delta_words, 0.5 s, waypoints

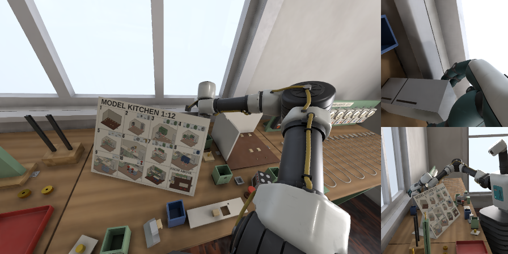R 128 362 647, 50 82 29, -49 0 87, 71, tips 15 4 125, 23 90 125, 6 90 125, -10 40 66, -22 40 59. Base. Head -45 30. Camera 503, 8 61 79, 99 -13 0

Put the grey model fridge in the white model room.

R close 16t500507500i500491500m501491500r500501500l500500500 B500500500
